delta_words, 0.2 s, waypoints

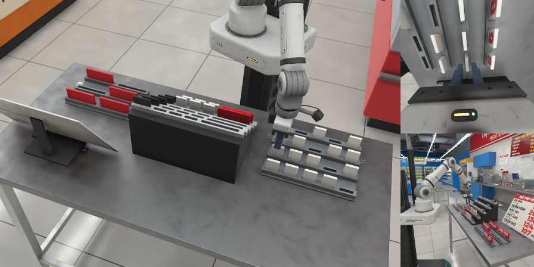R 269 884 873, -1 100 0, -34 -1 -94, 20. Base. Camera 957, 2 70 71, 100 -3 0

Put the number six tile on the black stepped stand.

R down 2 near 1 tipright 1 B500500500
